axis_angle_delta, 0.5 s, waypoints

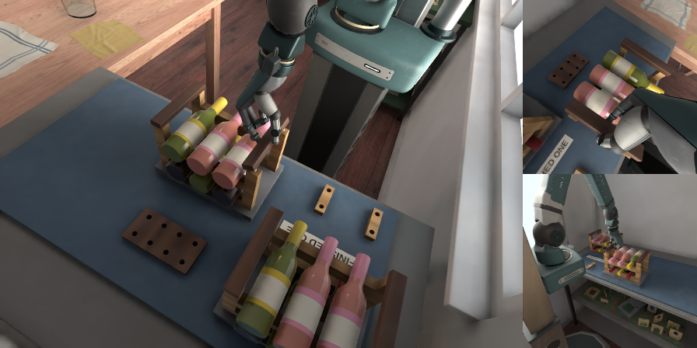R 458 34 996, 11 60 -79, 15 -80 -58, 12, tips 16 28 124, 15 65 126, 7 44 65. Base. Camera 815 226 1427, -53 -27 -81, -61 78 13

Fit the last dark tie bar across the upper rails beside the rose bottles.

position: 0.0 0.0 -0.3; rotation: 0.91 0.26 0.32 0.1; gripper: 0.0; thumb: -0.1 0.6 -0.1; index: 0.1 -0.7 -0.2; middle: 0.0 0.1 -0.1
base: 0.0 0.0 0.0
